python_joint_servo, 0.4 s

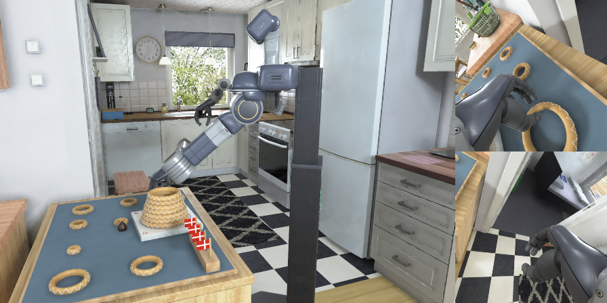R joints 86 81 -69 102 84 -75 1, 458 -386 290, 1 0 -100, 98 20 1, 23, tips 15 28 124, 24 66 125, 6 65 125, -10 40 66, -22 39 60. L joints 21 50 -91 88 13 -92 97, 493 65 39, 0 0 -100, -88 -47 0, 23, tips 15 -28 124, 24 -65 125, 6 -66 125, -10 -40 66, -21 -39 60. Torso joints 637. Base. Camera -175 1310 547, 27 -94 -22, -96 -28 -1
right.servo_j([1.507, 1.408, -1.204, 1.785, 1.465, -1.307, 0.023])
right.gripper.move(0.023)
right.move_thumb(0.015, 0.028, 0.124)
right.move_index(0.024, 0.066, 0.125)
right.move_middle(0.006, 0.065, 0.125)
right.move_ring(-0.010, 0.040, 0.066)
right.move_little(-0.022, 0.039, 0.060)
left.servo_j([0.365, 0.874, -1.592, 1.540, 0.234, -1.609, 1.685])
left.gripper.move(0.023)
left.move_thumb(0.015, -0.028, 0.124)
left.move_index(0.024, -0.065, 0.125)
left.move_middle(0.006, -0.066, 0.125)
left.move_ring(-0.010, -0.040, 0.066)
left.move_little(-0.021, -0.039, 0.060)
torso.move(0.637)
base.move(0.000, 0.000, 0.000)

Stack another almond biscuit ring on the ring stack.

right.move_middle(0.006, 0.066, 0.125)
right.move_ring(-0.010, 0.040, 0.065)
right.move_little(-0.021, 0.039, 0.060)
left.servo_j([0.365, 0.851, -1.606, 1.510, 0.212, -1.578, 1.694])
left.move_index(0.025, -0.066, 0.126)
